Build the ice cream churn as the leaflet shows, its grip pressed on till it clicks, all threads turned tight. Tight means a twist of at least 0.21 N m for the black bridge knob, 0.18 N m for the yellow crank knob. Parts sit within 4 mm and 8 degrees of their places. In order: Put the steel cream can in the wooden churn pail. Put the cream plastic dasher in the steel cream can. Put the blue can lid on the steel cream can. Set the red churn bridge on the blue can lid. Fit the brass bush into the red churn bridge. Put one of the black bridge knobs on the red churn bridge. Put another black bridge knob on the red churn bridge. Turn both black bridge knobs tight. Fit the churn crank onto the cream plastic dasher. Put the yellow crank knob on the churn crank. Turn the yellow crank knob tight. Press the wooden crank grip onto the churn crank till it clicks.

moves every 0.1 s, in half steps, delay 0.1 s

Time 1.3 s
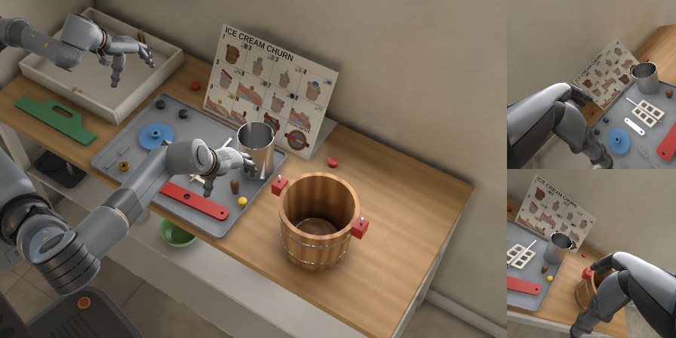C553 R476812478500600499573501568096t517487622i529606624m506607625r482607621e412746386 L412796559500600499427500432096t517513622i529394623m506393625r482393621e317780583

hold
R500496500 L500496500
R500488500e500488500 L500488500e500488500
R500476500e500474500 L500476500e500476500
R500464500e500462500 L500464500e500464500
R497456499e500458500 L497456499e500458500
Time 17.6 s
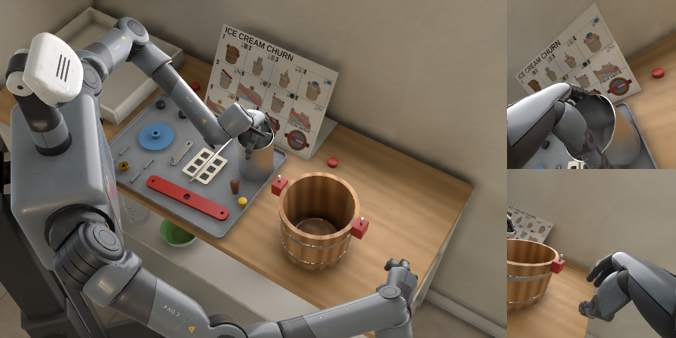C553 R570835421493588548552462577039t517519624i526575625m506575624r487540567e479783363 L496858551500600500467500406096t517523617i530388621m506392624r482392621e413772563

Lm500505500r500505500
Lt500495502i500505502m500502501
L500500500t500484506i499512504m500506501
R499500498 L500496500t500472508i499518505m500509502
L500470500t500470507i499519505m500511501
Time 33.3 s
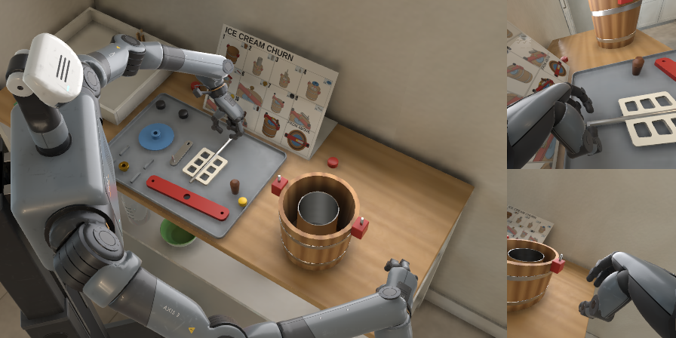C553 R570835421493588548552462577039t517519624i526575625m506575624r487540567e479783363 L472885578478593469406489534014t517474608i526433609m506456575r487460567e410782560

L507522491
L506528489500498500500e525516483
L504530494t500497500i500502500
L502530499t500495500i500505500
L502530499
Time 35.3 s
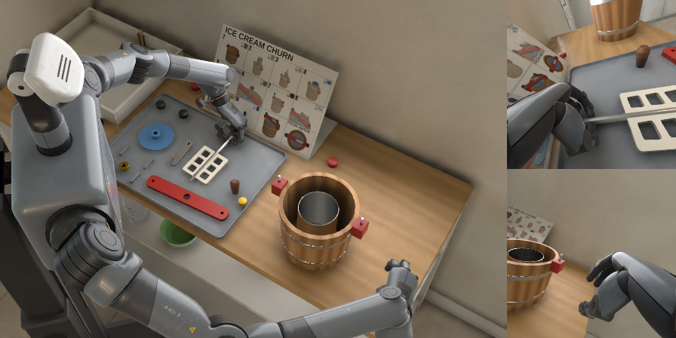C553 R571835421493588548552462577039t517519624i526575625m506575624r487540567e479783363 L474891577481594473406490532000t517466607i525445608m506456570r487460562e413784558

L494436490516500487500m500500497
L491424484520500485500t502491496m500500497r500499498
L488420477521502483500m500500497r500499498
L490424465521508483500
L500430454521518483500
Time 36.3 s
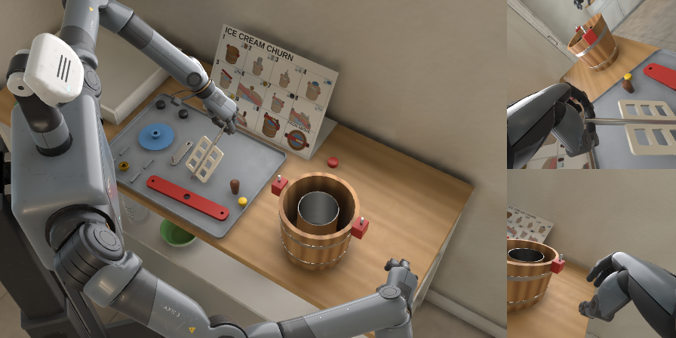C553 R570835421493588548552462577039t517519624i526575625m506575624r487540567e479784363 L473858561510599508416504555000t516466608i525445609m506455563r487458557e391745570

L483468449514544472500
L477474455511544474500
L473478461508544473500
L471480467505546472500
L467482473504546472500e453520491
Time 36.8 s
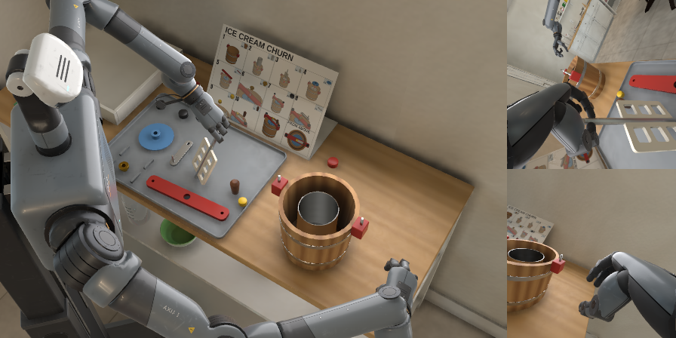C553 R570835421493588548552462577039t517519624i526575625m506575624r487540567e479784363 L469849548539591512447512584000t517467608i525445609m506455563r487458557e381742568

L463484483501546471500e443536489
L458488494499546472500e440548482
L460490502496546474500e440558482
L460494508494548474500e452570479
L466494512493544477500e465572478
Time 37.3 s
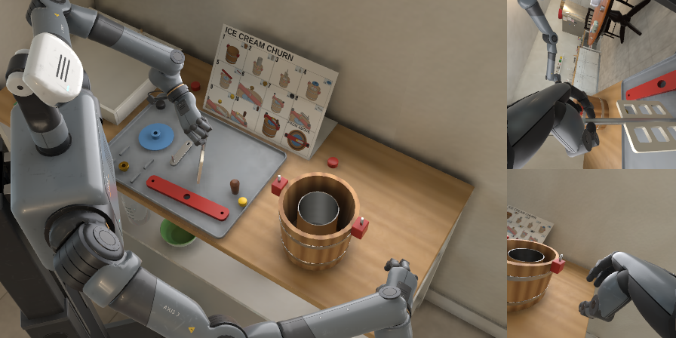C553 R570835421493588548552462577039t517519624i526575625m506575624r487540567e479783363 L460845543563577490492519598000t517467608i525445609m506455563r487458557e366752565

L476488514495536483500e479560481
L490474508496524491500e488540486
L517446495498512496500e486522488
L540424486e488524488
L556416483500502500500t503488495i499511493r500499500e501532491
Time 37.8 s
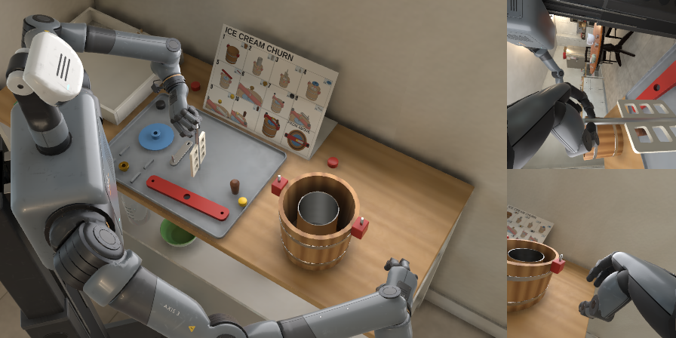C553 R570835421493588548552462577039t517519624i526575625m506575624r487540567e479783363 L456838544568567469522522595000t517467608i525445609m506455563r487458557e360765560

L569416484500502500500e523526503
L576422485500502500500e544506518
L582428488500502500500e558494525
L584432489500504500500e567494526
L584434489500504500500e573494524
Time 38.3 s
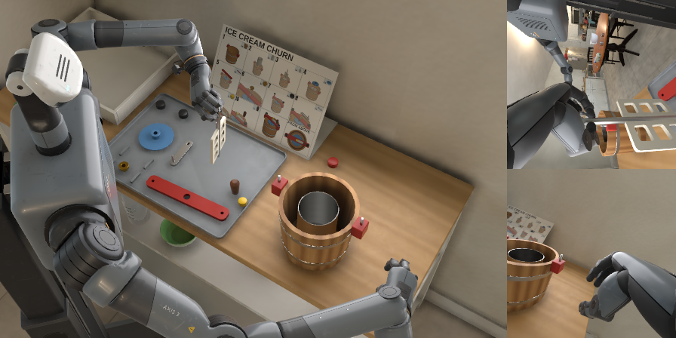C553 R570835421493588548552462577039t517519624i526575625m506575624r487540567e479783363 L474817540566567467525522594000t517466608i525445609m506455563r486457556e367769562

L584436484e576496520
L585438480500502500500e578500515
L584438473500504500500e580502510
L584440467502504499500e584504504
L582442457501504497500e584504499
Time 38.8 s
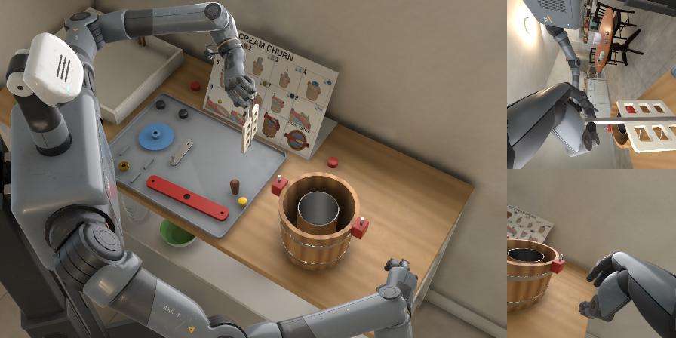C553 R570835421493588548552462577039t517519624i526575625m506575624r487540567e479783363 L497800535565568464528522593000t517466608i525445609m506455563r486457556e389769567

L576446449499504498500e583502496
L571450438500504500500e579502491
L565454427502504499500e576502485
L557460420501504497500e571500483
L552468413499504498500e568502480
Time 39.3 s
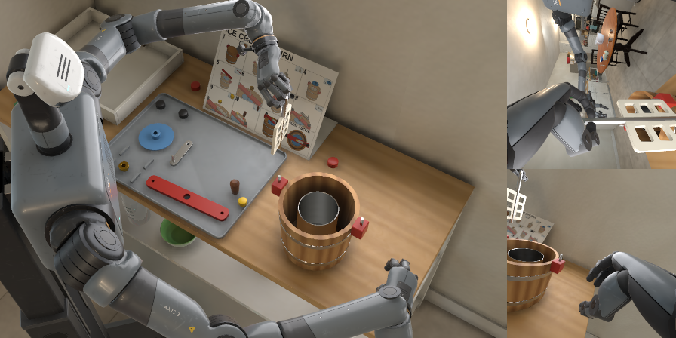C553 R570835421493588548552462577039t517519624i526575625m506575624r487540567e479783363 L517786520563568462532522592000t517466608i525445609m506455563r486457556e411770565

L550476407500504500500e567506474
L548488406500504500500e566506470
L546504407499504498500e561510466
L544526412499504498500e558512463
L542552428e547522461
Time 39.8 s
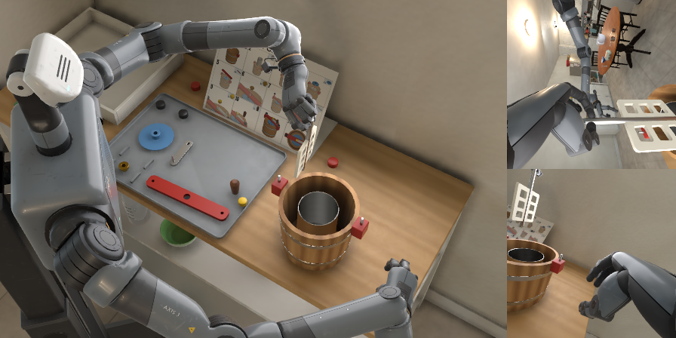C553 R570835421493588548552462577039t517519624i526575625m506575624r487540567e479783363 L531782495561568459536522591000t517466608i525445609m506455563r486457556e430771557

L533576449500502500500e534532462
L520590470e515538470
L510584487e502534480
L501548497e498518490
L498514501501500497500
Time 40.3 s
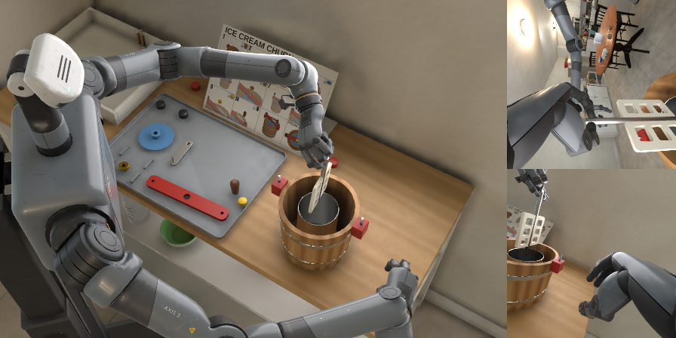C553 R571835421493588548552462577039t517519624i526575625m506575624r487540567e479784363 L539800483560568458538522590000t517466608i525445609m506455563r486457557e438779548

L496498502
hold
L497500499499500498500
L493508499495500493500
L488518498494500490500
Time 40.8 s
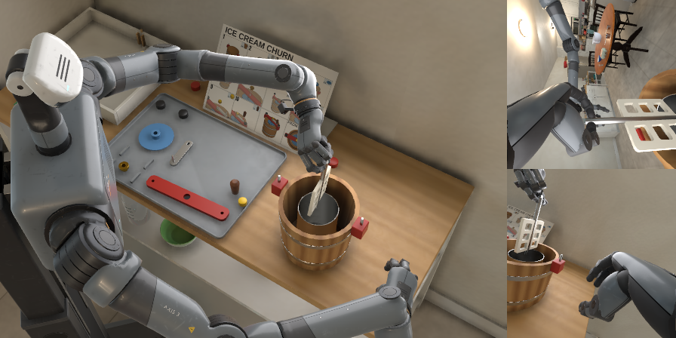C553 R570835421493588548552462577039t517519624i526575625m506575624r487540567e479783363 L539804483561567458538521590000t517466608i525445609m506455563r486457556e437779548

L490532498497500493500
L495544498
L497552499
L500554500
L498556501
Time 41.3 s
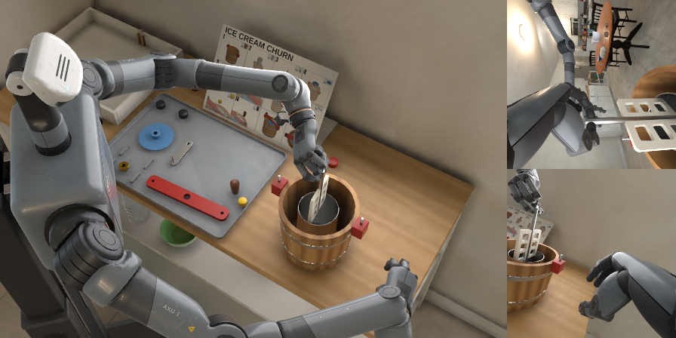C553 R570835421493588548552462577039t517519624i526575625m506575624r487540567e479783363 L538813482565563456539522589000t517466608i525445609m506455563r486457556e434785546

L497554499
L497552499t503489495i499512492e501514487
L496554500e500512489
L498552501
L497546499500502500500
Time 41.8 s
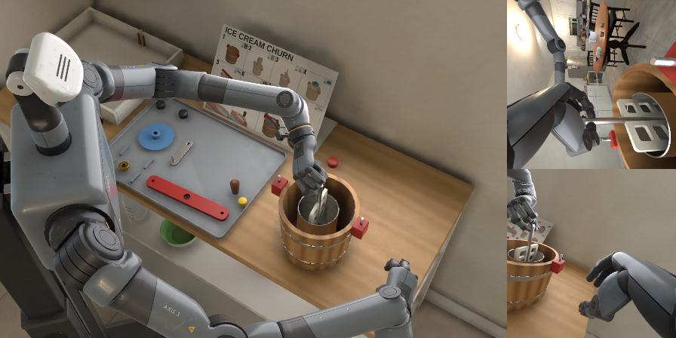C553 R570835421493588548552462577039t517519624i526575625m506575624r487540567e479783363 L538829483565563456539522589000t517466608i525445609m506455563r486457556e434790542

L500524500
L500506500500500500500
hold
hold
hold
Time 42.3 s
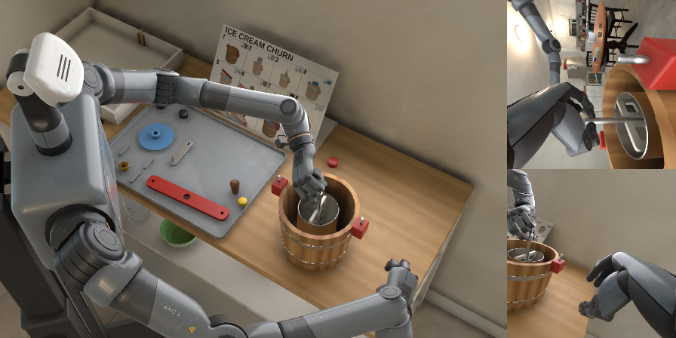C553 R570835421493588548552462577039t517519624i526575625m506575624r487540567e479783363 L538835482564563456539522589000t517466608i525445609m506455563r486457556e434792540

L504502500
L509506501
L506510500
L502516499
L498518501
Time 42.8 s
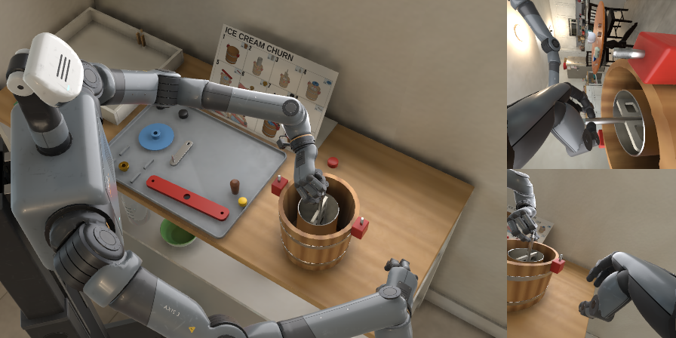C553 R570835421493588548552462577039t517519624i526575625m506575624r487540567e479783363 L539837483564563456540522589000t517466608i525445609m506455563r486457557e436792539

L496516502
L494512500
L492506501
L494502500
hold
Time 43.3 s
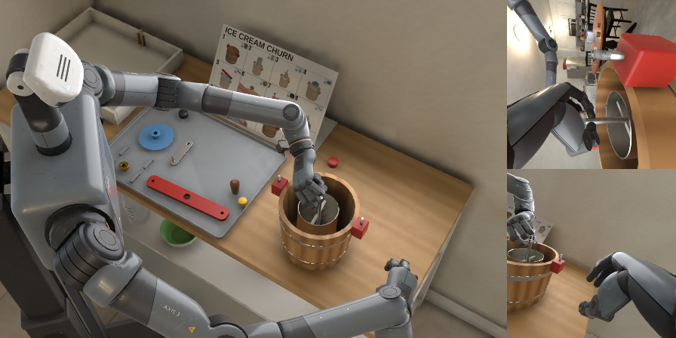C553 R570835421493588548552462577039t517519624i526575625m506575624r487540567e479783363 L539841483564563456539522589000t517466608i525445609m506455563r486457556e435794537

L498498501
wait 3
Lt501494498i499506496
Lt501500500i500501500
Lt500501500i500499500
Lt500502500i500498500
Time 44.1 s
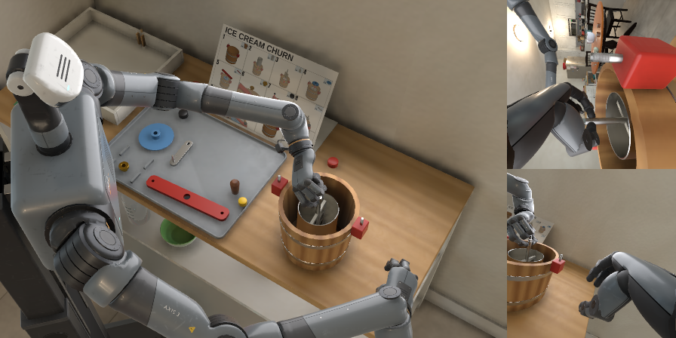C553 R570835421493588548552462577039t517519624i526575625m506575624r487540567e479783363 L538841483564563456539522589000t517467608i525445609m506455563r486457556e435794538

Lt499502500i500497500
Lt500503500i500497500
Lt500508500i501490500m500501504r500502504
Lt500509499i501489499m500502507r500502506
Lt500506499m500502508r500502507
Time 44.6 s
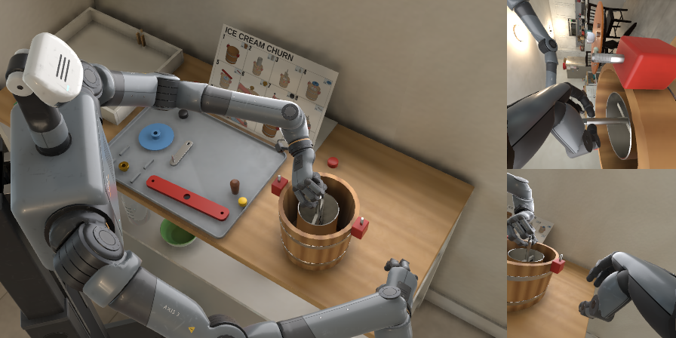C553 R570835421493588548552462577039t517519624i526575625m506575624r487540567e479783363 L538841483564563456539522589007t517471608i525440610m506455564r486457557e435794538

Lm500500506r500501506
Lm500499505
Lr500500503
hold
Lr500500501
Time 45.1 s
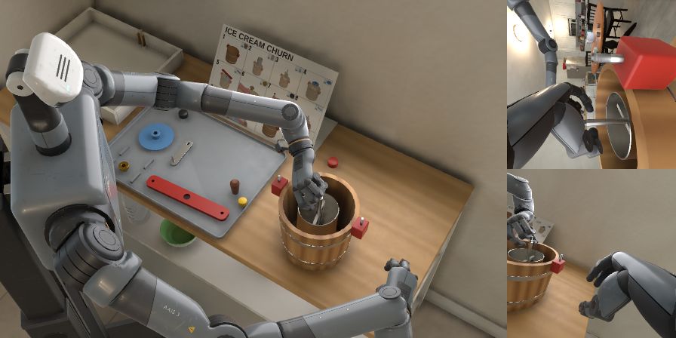C553 R570835421493588548552462577039t517519624i526575625m506575624r487540567e479783363 L538841483564563456539522589017t517477607i526431609m506456574r487460566e435794538

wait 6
L492494506
L478480516
L470470521
L469466519
L473462518e475486532
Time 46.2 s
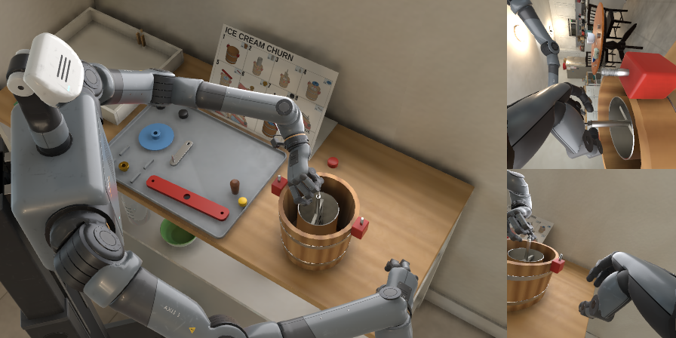C553 R570835421493588548552462577039t517519624i526575625m506575624r487540567e479783363 L534837486564563456539522589017t517477607i526431609m506456574r487460567e430793542

L480454515e479480533
L483450511
L484452509
L488464507
L495482504
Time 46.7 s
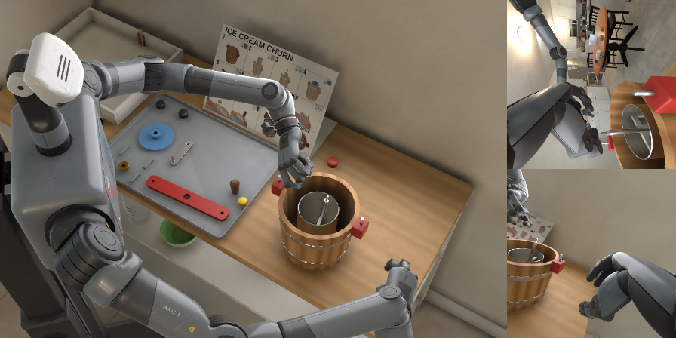C553 R570835421493588548552462577039t517519624i526575625m506575624r487540567e479784363 L529826489564563456539522589017t517477607i526431609m506456574r487460567e424789550

hold
hold
L500500500
Lt500500501i500499502m500500501
Lt500505508i501491510m500499512
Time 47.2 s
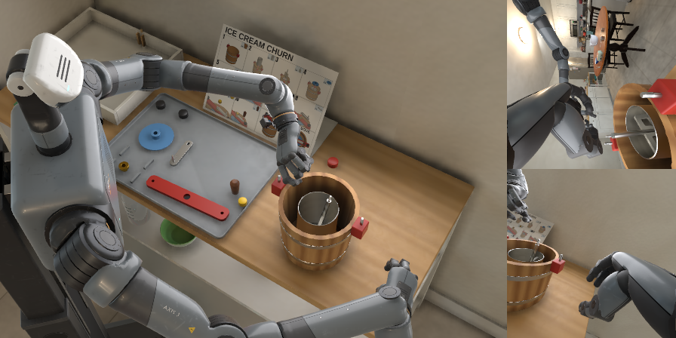C553 R570835421493588548552462577039t517519624i526575625m506575624r487540567e479784363 L528823490564563456540522589017t517477607i526431609m506456574r487460567e424789551

Lt499518515i502478516m500487533
Lt500528514i502470513m500456547
Lt500530507i502476505m500442537
Lm500454517
Lt500510498i501494498m500473501
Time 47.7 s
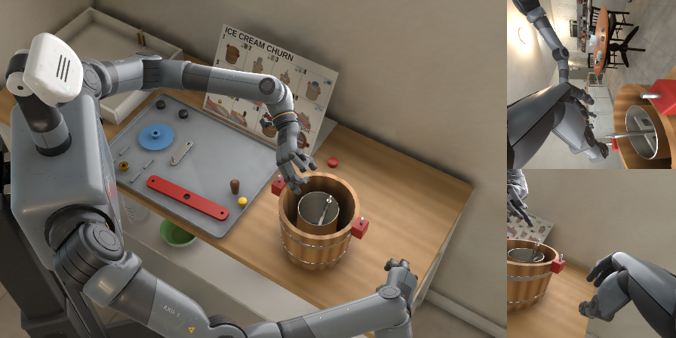C553 R570835421493588548552462577039t517519624i526575625m506575624r487540567e479784363 L528823490564563456540522589077t517503624i528400625m506420623r487460567e424789551

Lm500489499
hold
hold
hold
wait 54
L465498530500494504500t500495502i500503501m500501500
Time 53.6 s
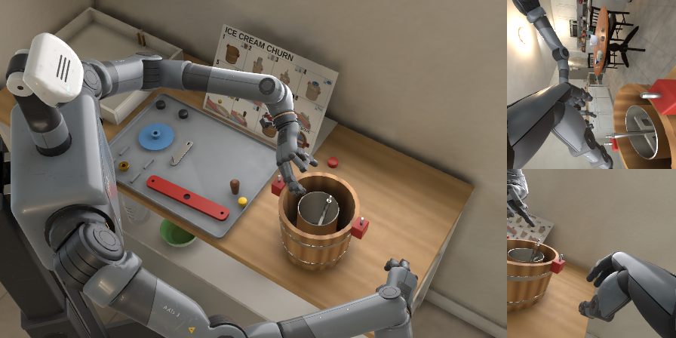C553 R570835421493588548552462577039t517519624i526575625m506575624r487540567e479784363 L528823490564563456540522589096t517513622i529394623m506393625r487460567e424789551

L426496561502488510500t500486502i499511501m500507500
L404500577504484514500t500482502i498516501m500512500e399464555
L401506578502482516500i499513500m500512500e397452550
L401516578503480518500t500490500i499512500m500512500
L404522577504480520500t500489499i499513500m500512500
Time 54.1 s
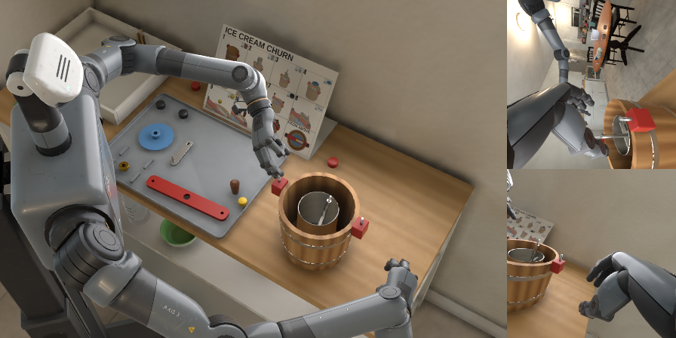C553 R570835421493588548552462577039t517519624i526575625m506575624r487540567e479783363 L509823505563570465527523594074t517496624i528409624m506404625r487460567e403782561

L406528576504478520500t500487500i499513500m500512500
L406530576504478520500t500489500i499511500m500512500
L406534576502478521500t500497500i500505500m500512500e430434508
L406538576503478523500t500498500i500503500m500505500
L409542577503478523500t500498500m500505500
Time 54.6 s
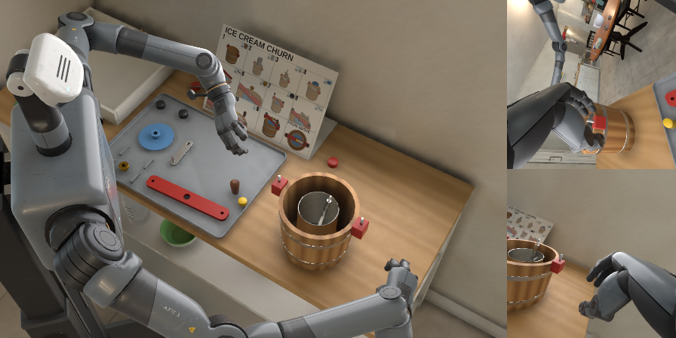C553 R570835421493588548552462577039t517519624i526575625m506575624r487540567e479783363 L483831526554581480503522597042t517482624i526425625m506422625r487460567e379766566

L410544575503478523500t500496500i500503500m500501500
L409546573503476523500t500499500i500501500m500502500
L409548573503476523500t500496500i500502500m500502500e466460492
L409550573501476523500t500500499i500499500m500501500e475470493
L412552574502476525500t500500499
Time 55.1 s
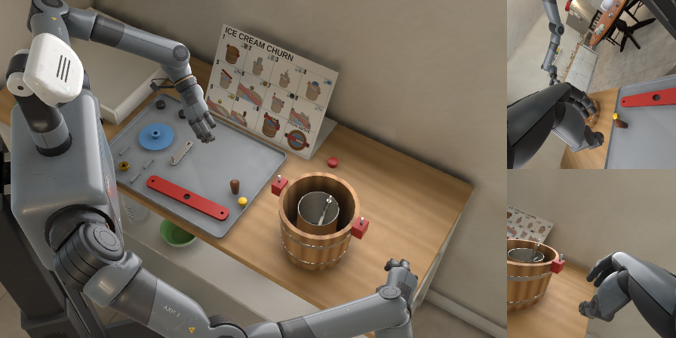C553 R570835421493588548552462577039t517519624i526575625m506575624r487540567e479784363 L459844547539592492477518596037t517480624i526428624m506426625r487460567e366753564

L413554571502474525500t500501500
L413558571502474525500
L415558570501476523500e492508497
L415560570499474524500
L418564569500474526500
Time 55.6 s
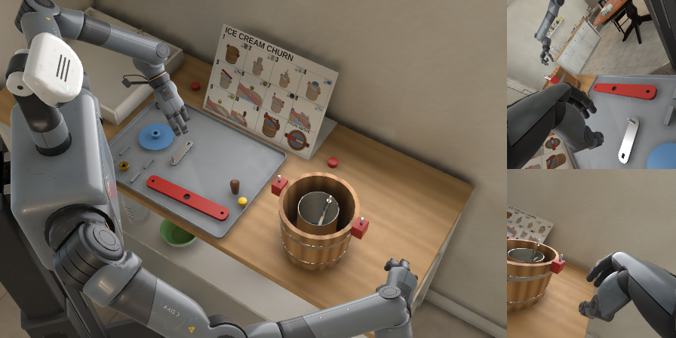C553 R570835421493588548552462577039t517519624i526575625m506575624r487540567e479784363 L434859567519598499452510587037t517480624i526427625m506427625r487460567e361752562

L423566565499476524500
L435564553499482518500
L452556540501488513500e508546494
L474534522500494506500e513526499
Le504508498
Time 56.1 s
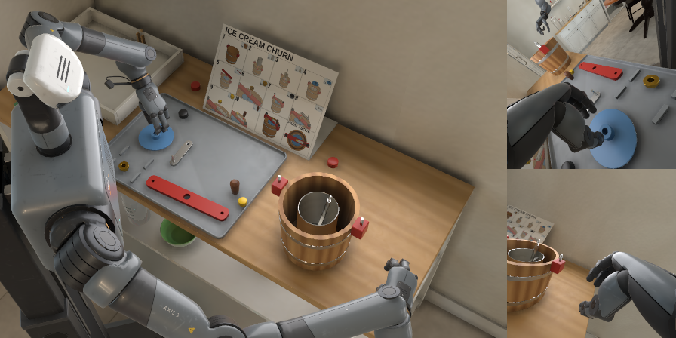C553 R570835421493588548552462577039t517519624i526575625m506575624r487540567e479784363 L415876583501600500435501576037t517480624i526427625m506427625r487460567e361764561

L500500500
hold
L499502498
L503514497
L507528497t500497500i500502500m500503500
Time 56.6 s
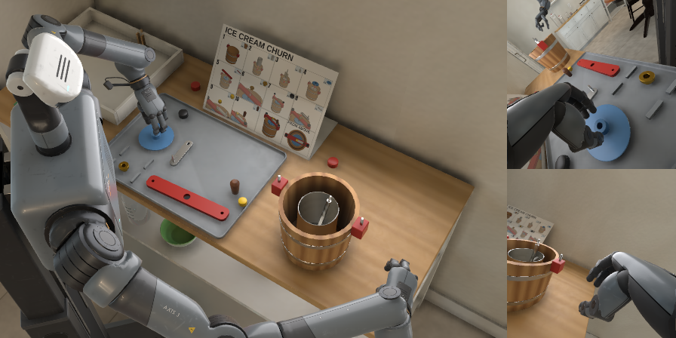C553 R570835421493588548552462577039t517519624i526575625m506575624r487540567e479783363 L414878584500600500435500576037t517480624i526427625m506427625r487460567e362766561

L507534497t500495500i500505500m500505500
L504532498t500495500m500505500
L501520497t500495500i500505500m500505500
Lt500496500i500505500m500505500
Lt500496500m500505500
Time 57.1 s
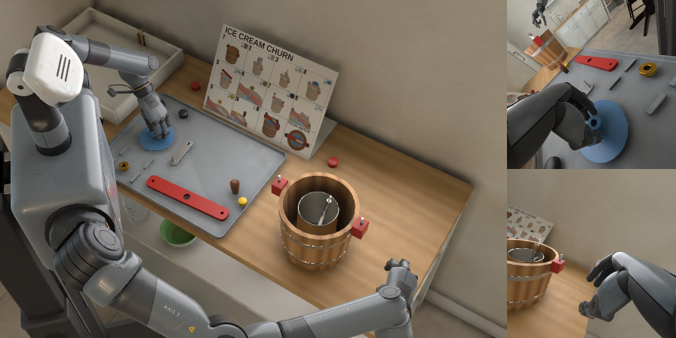C553 R570835421493588548552462577039t517519624i526575625m506575624r487540567e479783363 L415885584500600500435501576027t517475624i525432625m506432625r487460567e364773559

Lt500499500i500501500m500501500
Lt501492498i500503499m500503498r500500499
Lt502484495i500506498m500506497r500500497
Lt502480494i499509497m500509496
Lr500500497
L500496500i499510498m500510497r500500497
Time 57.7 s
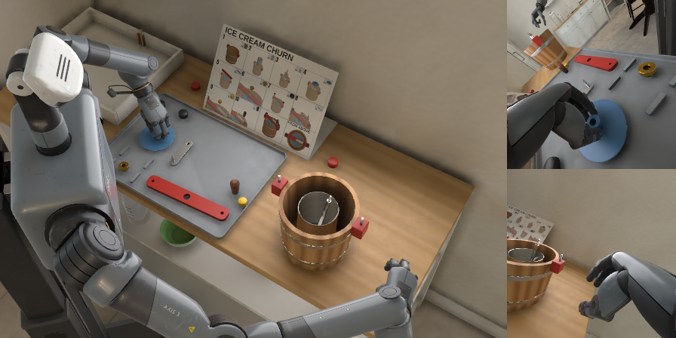C553 R570835421493588548552462577039t517519624i526575625m506575624r487540567e479783363 L415885584500600500434500576021t517472623i525434624m506434624r487460564e364773559

L504478498r500500497
L510454494r500500497
L528430479e494426518
L547418463500498500500r500499497
L563418450
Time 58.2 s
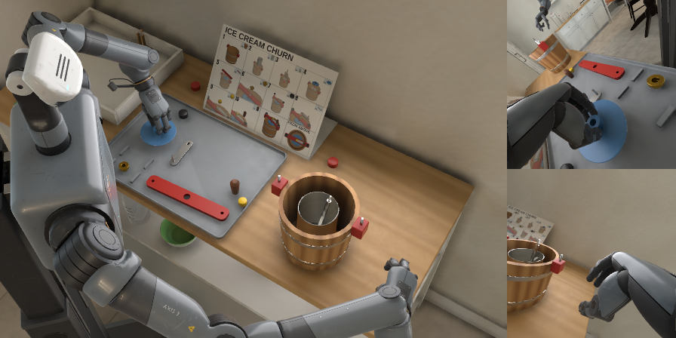C553 R570835421493588548552462577039t517519624i526575625m506575624r487540567e479783363 L419874581500600500434500576021t517472623i525434625m506435625r487459560e362764561

L571424442500496500500
L577428440499494498500m500509496r500499498e533420512
L579432439499494498500
L580436438500496500500
L581440436500496500500e538454503
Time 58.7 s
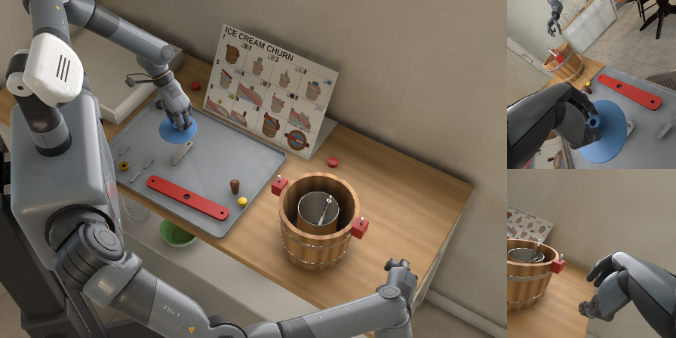C553 R570835421493588548552462577039t517519624i526575625m506575624r487540567e479784363 L439854564500600500431500573021t517472623i525434625m506435624r487458557e369741565

L583442435499494498500e522476502
L583442435499494498500e522482502
L583444435499494498500e523494503
L583448435499494498500e516516506
L586452431499494498500
